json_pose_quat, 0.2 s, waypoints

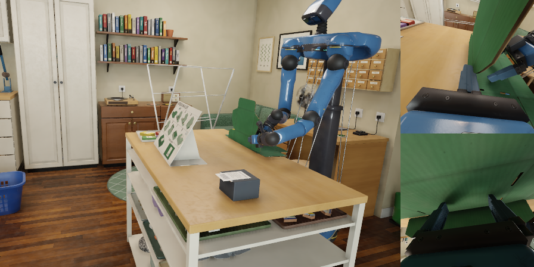R 463 19 852, 64 -1 -77, 2 100 0, 94. L 552 105 897, -3 -97 -26, -100 3 -1, 0. Base. Camera 1486 1577 1309, -38 -90 -22, -93 38 5
{"right": {"position": [0.463, 0.019, 0.852], "rotation": [0.341, 0.012, 0.940, -0.004], "gripper": 0.094}, "left": {"position": [0.552, 0.105, 0.897], "rotation": [0.436, 0.550, -0.571, 0.425], "gripper": 0.000}, "base": [0.000, 0.000, 0.000]}

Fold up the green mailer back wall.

{"right": {"position": [0.463, 0.018, 0.843], "rotation": [0.333, 0.009, 0.943, -0.002]}, "left": {"position": [0.537, 0.107, 0.898], "rotation": [0.440, 0.548, -0.569, 0.428]}, "base": [0.000, 0.000, 0.001]}
